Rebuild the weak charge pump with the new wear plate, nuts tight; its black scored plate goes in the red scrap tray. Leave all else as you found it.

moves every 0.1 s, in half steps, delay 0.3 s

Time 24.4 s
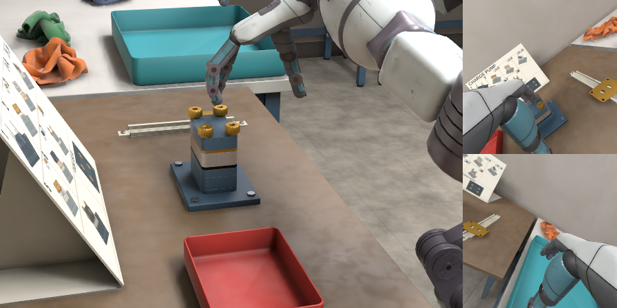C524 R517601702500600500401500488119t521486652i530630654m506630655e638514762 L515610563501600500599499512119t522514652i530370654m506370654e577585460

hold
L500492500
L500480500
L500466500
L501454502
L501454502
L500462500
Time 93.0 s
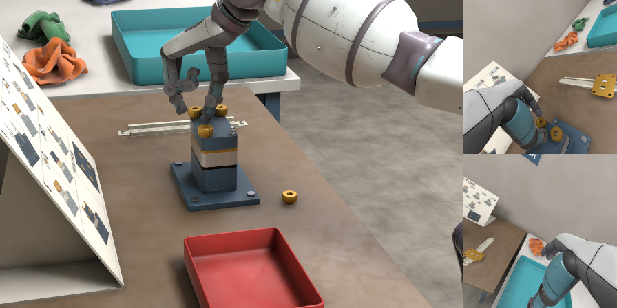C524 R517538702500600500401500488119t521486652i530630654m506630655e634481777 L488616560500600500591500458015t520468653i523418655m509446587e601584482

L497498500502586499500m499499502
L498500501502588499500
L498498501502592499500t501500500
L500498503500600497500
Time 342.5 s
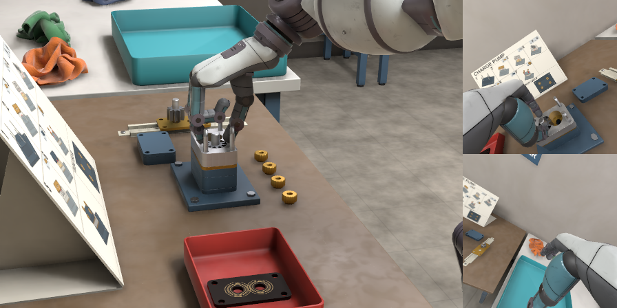C524 R517538702500600500401500488119t521486652i530630654m506630655e634482778 L498623546493600501597507524011t521465653i523419655m509446592e597544462

L500474500e499482496
L500454500500502500500e499474496
L498440504499502498500e496468495
L492448532500502497500e474480512
L479464564500502497500e449492535
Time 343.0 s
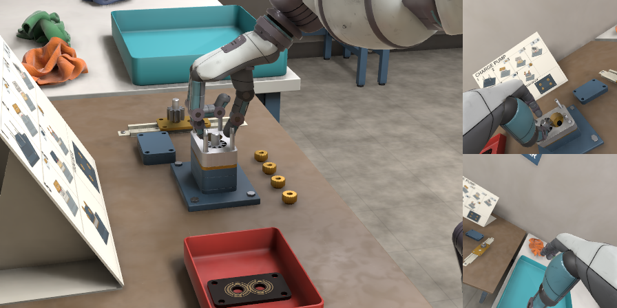C524 R517538702500600500401500488119t521486652i530630654m506630655e634481778 L498618546493600501597507524011t521465653i523419655m509446592e597541462

L471486590499504498500e430506554
L464492601499504498500e425510566
L467504604e424516574
L467504604499502498500e426516578
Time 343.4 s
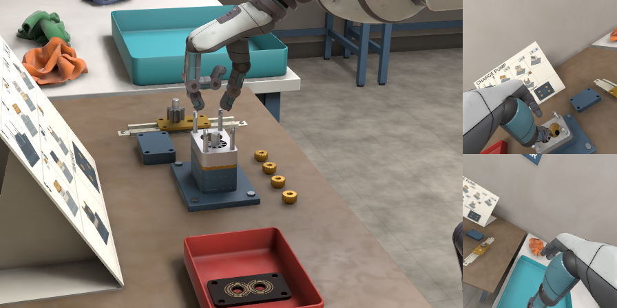C524 R517538701500600500401500488119t521486652i530630654m506630655e634481777 L494609557494600501597506522011t521465653i523419655m509446592e589538467

L468512603e431518581
L470520602500502500500e437520582
L469526600500502500500e444522584
L468532599500504500500e448524586
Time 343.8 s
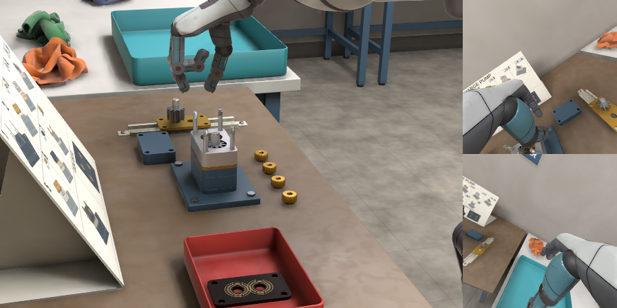C524 R517539702500600500401500488119t521486652i530630654m506630655e633481777 L488611579496600500598504520011t521465653i523419655m509446592e573542483

L468532596e453524587
L471530590500502500500e459522585
L476526580500502500500e468520576
L480520566500502500500e477514561
